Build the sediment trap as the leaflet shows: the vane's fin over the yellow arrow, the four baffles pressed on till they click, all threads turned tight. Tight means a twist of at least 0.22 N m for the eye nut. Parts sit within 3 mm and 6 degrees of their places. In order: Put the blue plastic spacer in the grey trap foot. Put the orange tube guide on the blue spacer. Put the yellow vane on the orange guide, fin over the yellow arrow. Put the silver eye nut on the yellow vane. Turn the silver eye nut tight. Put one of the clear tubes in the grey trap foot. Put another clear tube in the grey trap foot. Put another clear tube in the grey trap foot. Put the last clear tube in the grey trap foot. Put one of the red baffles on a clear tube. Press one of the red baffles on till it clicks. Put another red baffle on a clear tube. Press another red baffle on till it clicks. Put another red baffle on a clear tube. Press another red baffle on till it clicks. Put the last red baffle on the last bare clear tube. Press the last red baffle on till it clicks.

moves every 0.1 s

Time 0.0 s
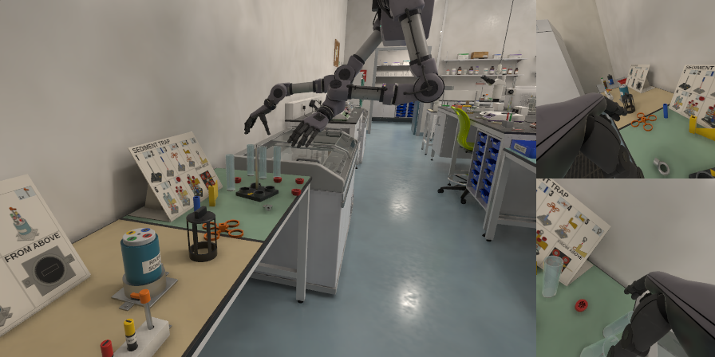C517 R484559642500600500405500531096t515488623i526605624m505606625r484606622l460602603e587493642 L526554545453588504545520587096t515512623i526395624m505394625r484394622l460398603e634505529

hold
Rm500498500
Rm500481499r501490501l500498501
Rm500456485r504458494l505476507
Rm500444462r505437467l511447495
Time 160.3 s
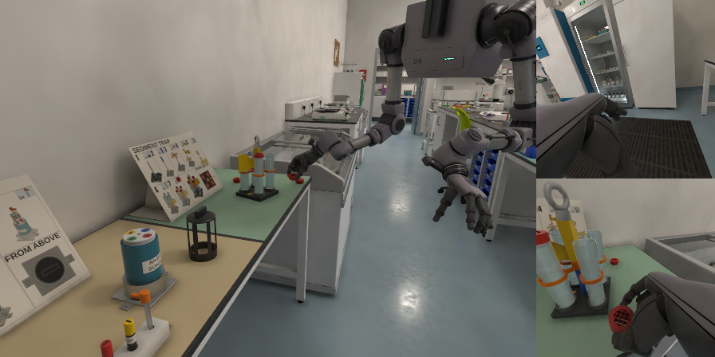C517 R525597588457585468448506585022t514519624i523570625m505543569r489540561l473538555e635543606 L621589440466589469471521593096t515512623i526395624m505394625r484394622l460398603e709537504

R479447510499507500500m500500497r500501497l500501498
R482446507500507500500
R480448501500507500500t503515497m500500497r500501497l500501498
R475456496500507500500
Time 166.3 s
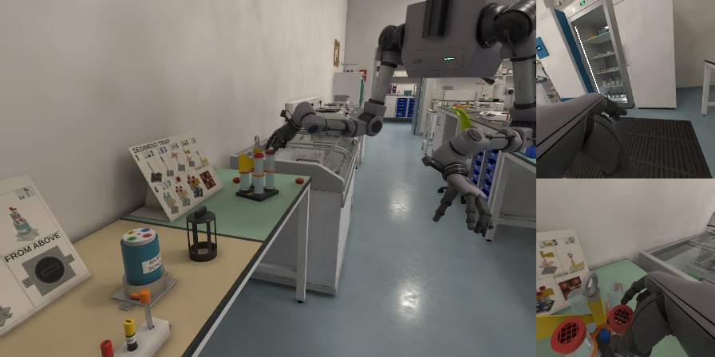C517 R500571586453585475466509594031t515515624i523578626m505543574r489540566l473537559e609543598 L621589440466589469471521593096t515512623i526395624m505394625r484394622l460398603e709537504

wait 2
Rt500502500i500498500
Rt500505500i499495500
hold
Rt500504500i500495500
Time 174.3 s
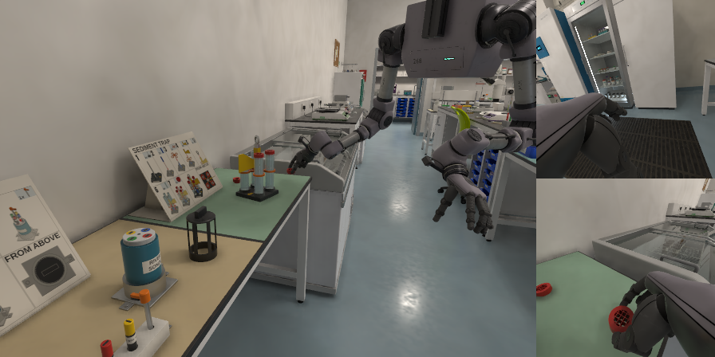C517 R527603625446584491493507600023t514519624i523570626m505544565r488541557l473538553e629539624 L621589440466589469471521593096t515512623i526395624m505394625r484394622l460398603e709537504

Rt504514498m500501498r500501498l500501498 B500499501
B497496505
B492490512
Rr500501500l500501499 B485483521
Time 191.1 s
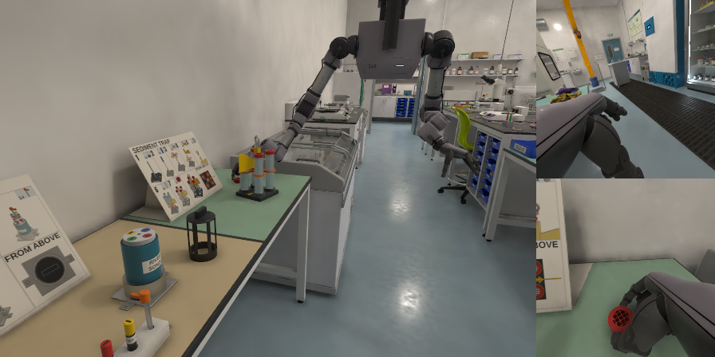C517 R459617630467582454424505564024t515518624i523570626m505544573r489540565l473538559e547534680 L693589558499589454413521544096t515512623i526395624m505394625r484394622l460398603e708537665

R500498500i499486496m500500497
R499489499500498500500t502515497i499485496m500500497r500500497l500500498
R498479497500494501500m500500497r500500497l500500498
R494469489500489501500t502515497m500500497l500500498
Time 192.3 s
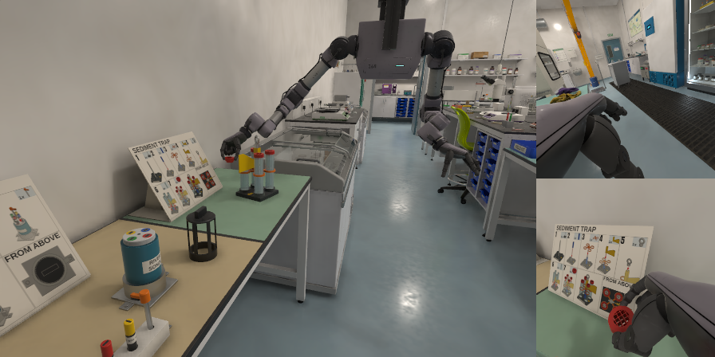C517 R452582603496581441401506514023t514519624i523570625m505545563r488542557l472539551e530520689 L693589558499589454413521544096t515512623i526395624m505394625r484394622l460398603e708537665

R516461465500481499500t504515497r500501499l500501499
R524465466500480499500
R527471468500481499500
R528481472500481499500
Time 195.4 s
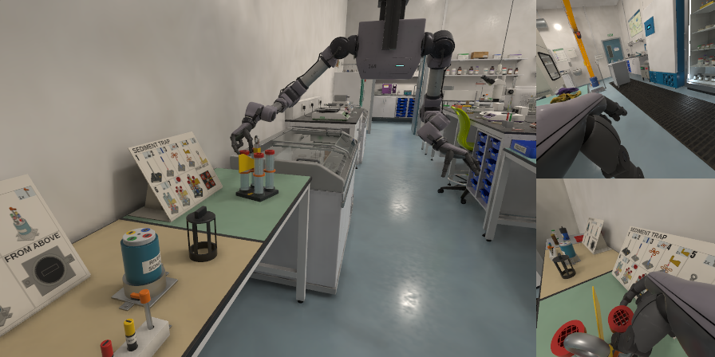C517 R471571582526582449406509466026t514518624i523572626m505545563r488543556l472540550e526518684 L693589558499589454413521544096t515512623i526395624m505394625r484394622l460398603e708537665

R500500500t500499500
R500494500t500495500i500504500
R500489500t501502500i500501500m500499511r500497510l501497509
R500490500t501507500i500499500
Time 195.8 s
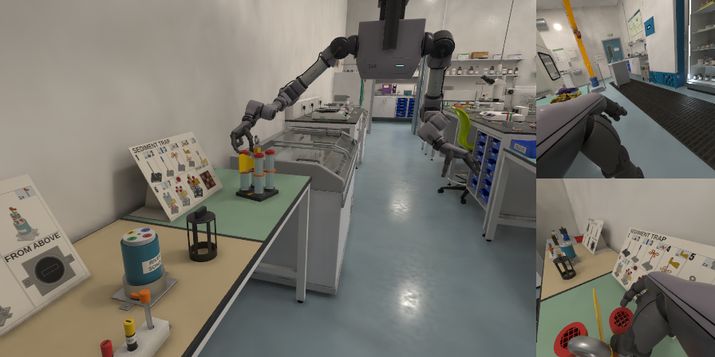C517 R471569583526582449406509466028t514516624i523574626m505543568r489540560l473538555e525517685 L693589558499589454413521544096t515512623i526395624m505394625r484394622l460398603e708537665

R500494499t501512500i500499500
Rt501502500i500497500
R500499500t500506499i499491498m500500499r500501499l500500499
Rt499500500i500497500m500500501r500500501l500500501
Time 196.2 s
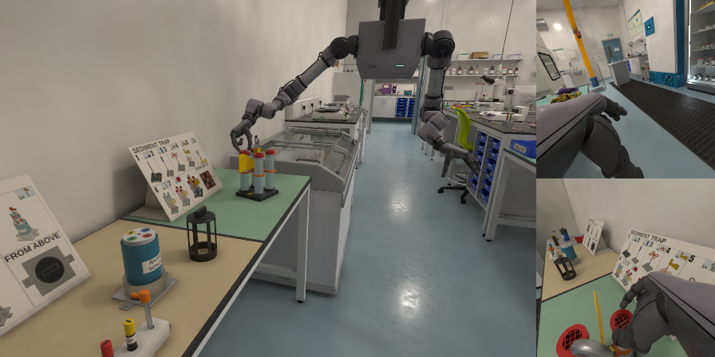C517 R471568582526582449406509466016t515524624i522568625m505544573r489540565l473537559e525516685 L694589558499589454413521544096t515512623i526395624m505394625r484394622l460398603e708537665

Rt500503500i500496500r500500501
Rt500502501i500498501m500500501l500500501
R500501500t500503500
R500505500t501505499i500495499m500500499r500500499l500500499
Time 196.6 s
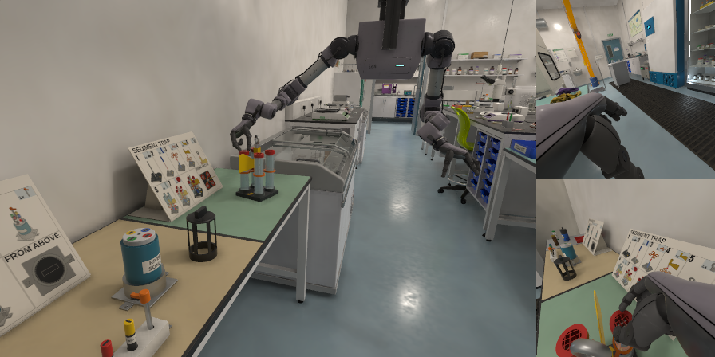C517 R471568583526582449406509466012t515527624i522566626m505544574r489540566l473537560e525516686 L693589558499589454413521544096t515512623i526395624m505394625r484394622l460398603e708537665

R500509500t500501500i500499500m500500499r500501500
R501513500t500503499i500496499
R502516501t499509498i499491498m500500498r500500498l500501498
R503517503t499515496i499487496m500500497r500500497l500500497
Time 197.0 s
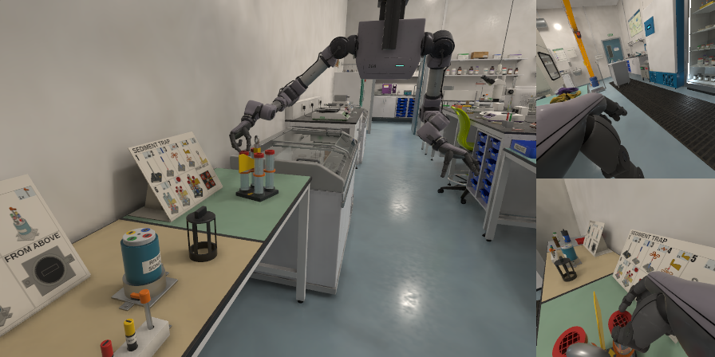C517 R470569581526581448406508466014t517525624i522563625m505544573r489540565l473538558e526517684 L693589558498589454413521544096t515512623i526395624m505394625r484394622l460398603e708537665

R504514504t499516496l500500498
R504507504t499511498i500494498m500500499r500500499
R504499504t498499499i500506500m500500502r500500502l500500502
R504498503t498491500i501514501m500500503r500500503l500500503
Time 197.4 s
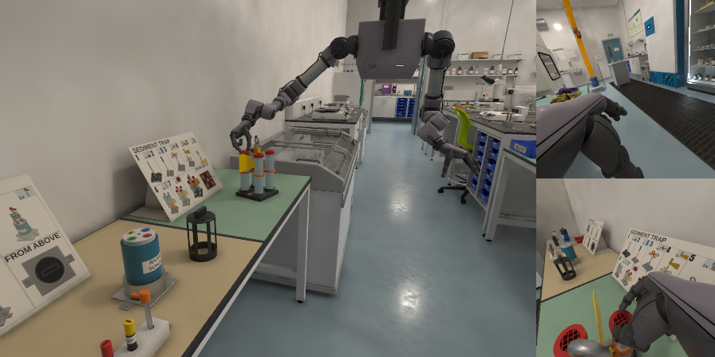C517 R471568583526582449406509466014t516526624i522567625m505544572r489540564l473537558e525517685 L694589558499589454413521544096t515512623i526395624m505394625r484394622l460398603e708537665

R502498500t499488500i502514500m500500503
Ri501510500
Ri500503500
Rt500499500
hold
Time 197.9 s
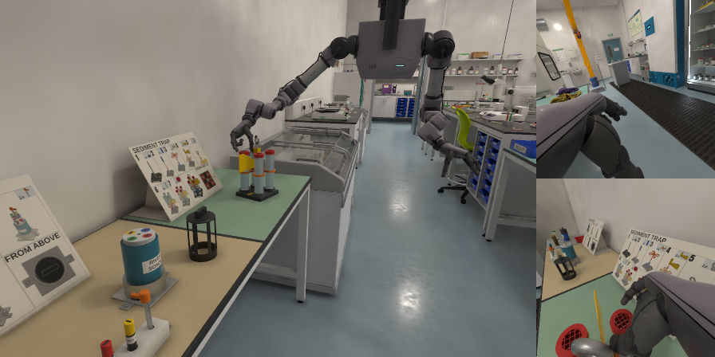C517 R471568582526582449406509466031t515515624i523578626m505544574r489540566l473538559e525516685 L694589558499589454413521544096t515512623i526395624m505394625r484394622l460398603e708537665

hold
R500501500
R500507501
R500512500
R500511500
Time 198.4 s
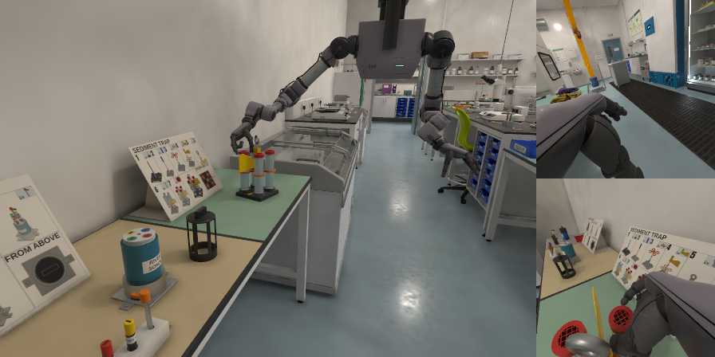C517 R471571582526582449406509466031t515515624i523578626m505544574r489540566l473538559e526518684 L694589558499589454413521544096t515512623i526395624m505394625r484394622l460398603e708537665

R500505500
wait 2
Rt500502500i500498500
Rt500505500i500495500
Rt500505500
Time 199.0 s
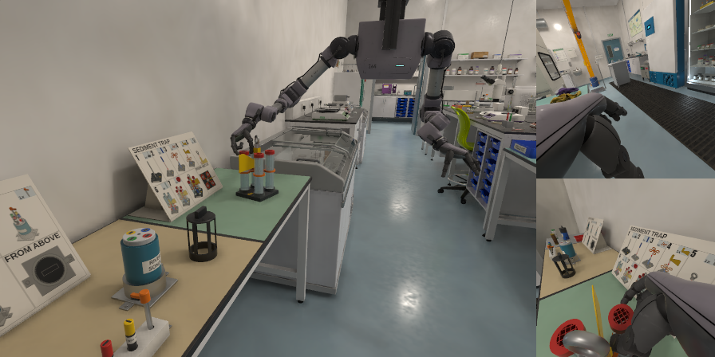C517 R471572583526582449406509466028t515516624i523576626m505544574r489540566l473538559e527519684 L693589558499589454413521544096t515512623i526395624m505394625r484394622l460398603e708537665

Rt500504500i500495500
Rt500504500i500495500
Rt500499500i500499500
Rt500505499i499495499m500500499r500500499l500500499
Rt501511498i499490497m500500497r500500497l500500497
Rt501515497i499486496
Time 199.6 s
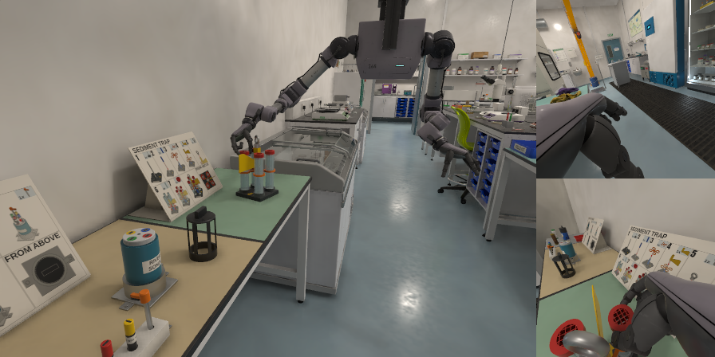C517 R471572583526582449406509466023t515520624i523572625m505544572r489540564l473538558e527519684 L694589558499589454413521544096t515512623i526395624m505394625r484394622l460398603e708537665

R500498500t501513498i499487497m500500497r500500497
R500495500t502514497i499486497m500500497r500500497l500500498
R500493500m500500497l500500498
R499493500m500500497r500500497l500500498
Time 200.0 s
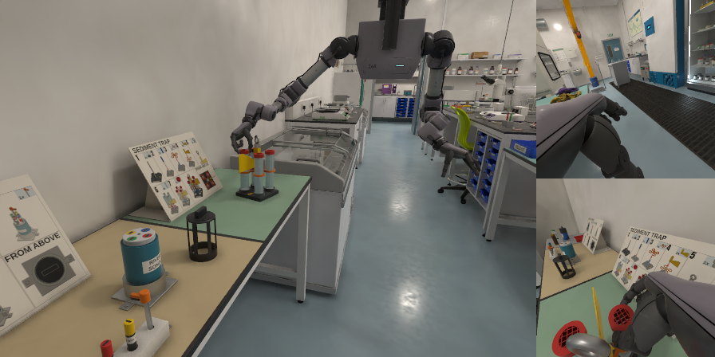C517 R471570583526582449406509466022t514521624i523572625m505544569r489540561l473538555e526518685 L693589558499589454413521544096t515512623i526395624m505394625r484394622l460398603e708537665

Rm500500497r500501497l500500498
R500498500
Rm500500497r500501497l500501498
R500499500
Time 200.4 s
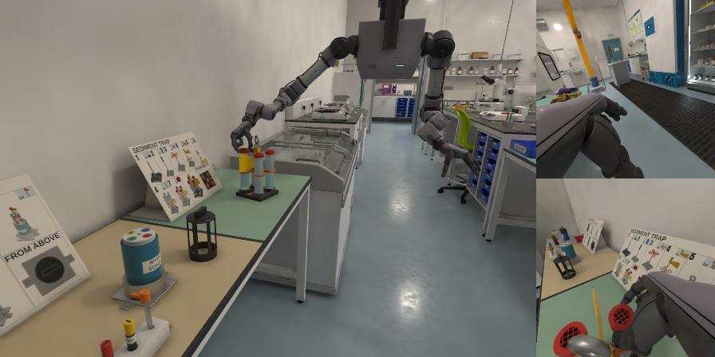C517 R471569583526582449406509466022t514521624i523572625m505544565r488542557l473538553e525517685 L694589558499589454413521544096t515512623i526395624m505394625r484394622l460398603e708537665

hold
Rt503513498m500501498r500501499l500501499
hold
R499499499
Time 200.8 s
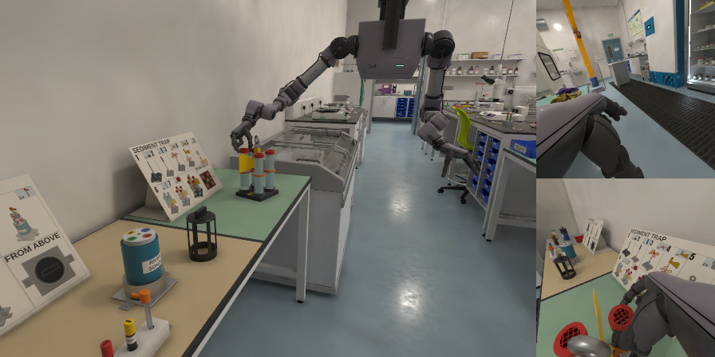C517 R471569583526582449406509466022t515521624i523572625m505545563r488543556l472539552e525517685 L694589558499589454413521544096t515512623i526395624m505394625r484394622l460398603e708537665

Rl500501499
hold
hold
R500503501
R500506500
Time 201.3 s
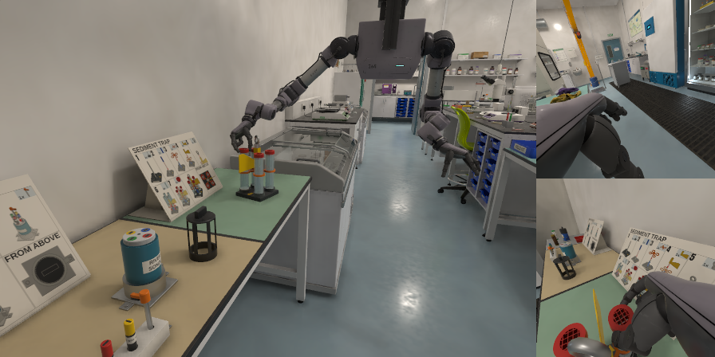C517 R471569582526582449406509466023t515521624i523571625m505545563r488543556l472540551e525517685 L693589558499589454413521544096t515512623i526395624m505394625r484394622l460398603e708537665

R500507500
R500505500t502511498i499490498
R500503500t501504500i500496500
R500502500t500499500i500501500
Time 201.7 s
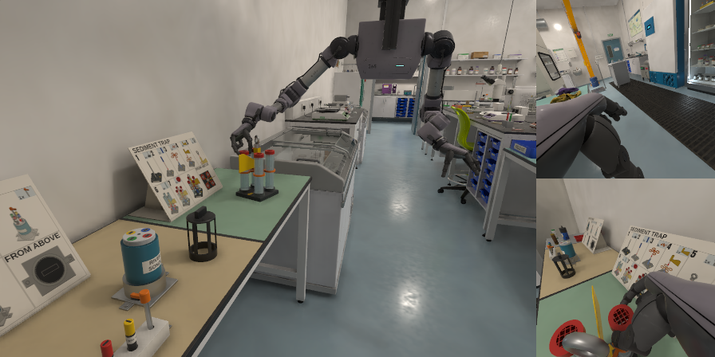C517 R471572582526582449406509466023t515520624i523572626m505545563r488543556l472540551e527519684 L693589558499589454413521544096t515512623i526395624m505394625r484394622l460398603e708537665

hold
Rt500499500
Rt500499500i500501500
Rt500497500i500503500
Rt500493500i500507500m500499503r500499503l500499502
Rt500494500m500499507r500498506l501498505
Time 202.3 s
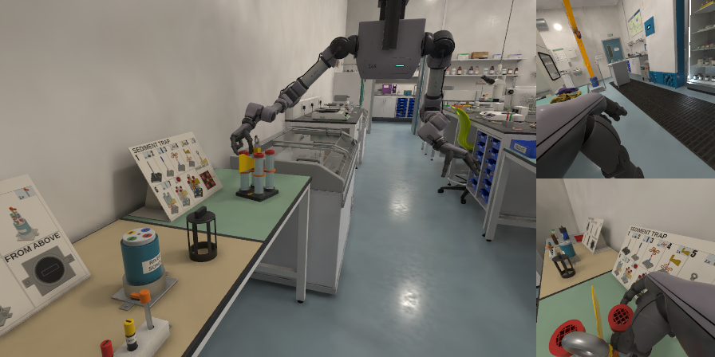C517 R471572582526582449406509466029t515516624i523576626m505545563r488542556l472540551e527519684 L693589558499589454413521544096t515512623i526395624m505394625r484394622l460398603e708537665

Rm500498507r500497507l501498506
Rm500500506r500499506l500499505
R499496502m500500505r500500504l500500504
R496487508r500500503
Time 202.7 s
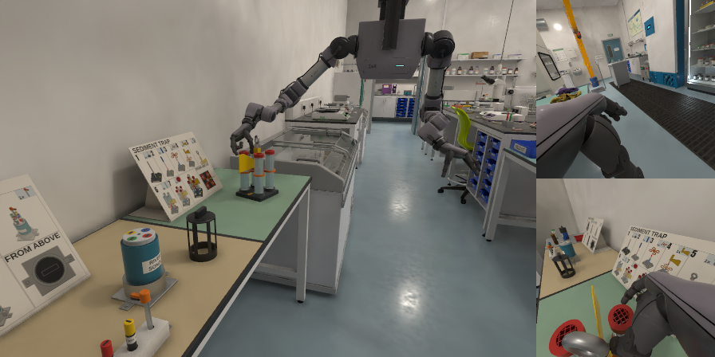C517 R471572583526582449406509466035t514512624i524580626m505543572r489540564l473538558e526518684 L694589558499589454413521544096t515512623i526395624m505394625r484394622l460398603e708537665

R491477510
R484469506
R478462500t500498500i500503500
R474459498t501494500i501506500
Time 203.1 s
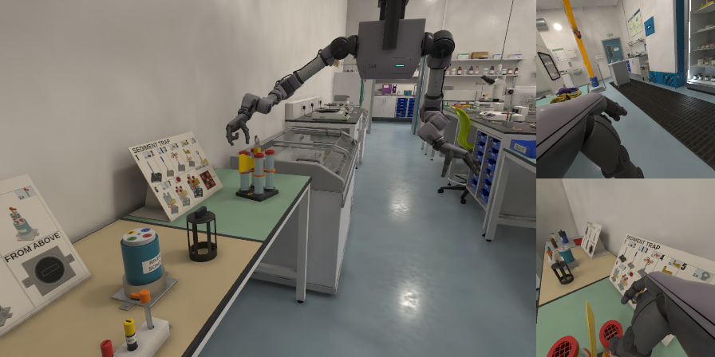C517 R465560585526582449406509466035t514512624i524581626m505543574r489540566l473538559e518507688 L694589558498589454413521544096t515512623i526395624m505394625r484394622l460398603e708537665

R474459498t501491500i501509500
R479466500t500489500i501511500
R486475501t500489500i501511500
R494488501t500488500i501511500
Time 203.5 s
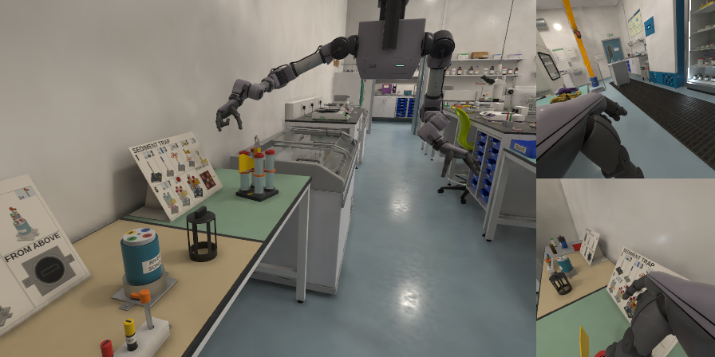C517 R456545585526582449406509466053t515500624i525593626m505543574r489540566l473538559e510494688 L693589558498589454413521544096t515512623i526395624m505394625r484394622l460398603e708537665

Rt500489499i501510499
Rt500492499i501508499
Rt500496499
hold
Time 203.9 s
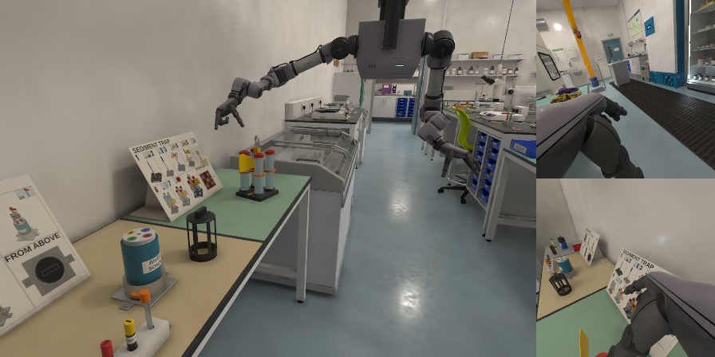C517 R456544585526582449406509466070t515489623i526605625m505543574r489540566l473538559e510493688 L694589558499589454413521544096t515512623i526395624m505394625r484394622l460398603e708537665

hold
hold
hold
hold
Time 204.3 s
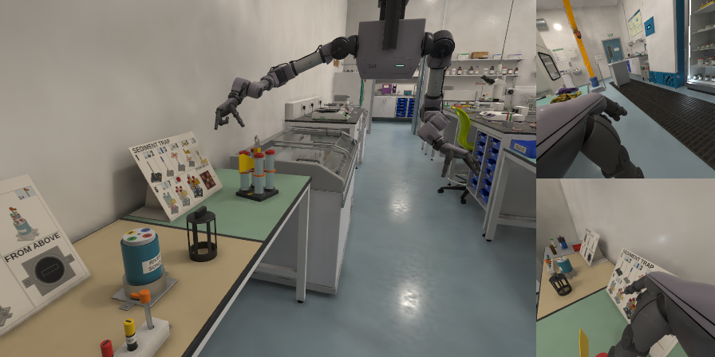C517 R456545585526582449406509466071t515488623i526605625m505543574r489540566l473538559e510493688 L693589558499589454413521544096t515512623i526395624m505394625r484394622l460398603e708537665

hold
hold
hold
hold
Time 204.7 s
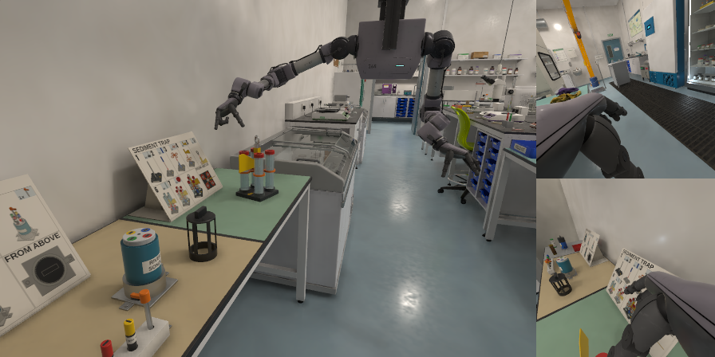C517 R456545585526582449406509466071t515488623i526605625m505543574r489540566l473538559e510493688 L693589558499589454413521544096t515512623i526395624m505394625r484394622l460398603e708537665

done
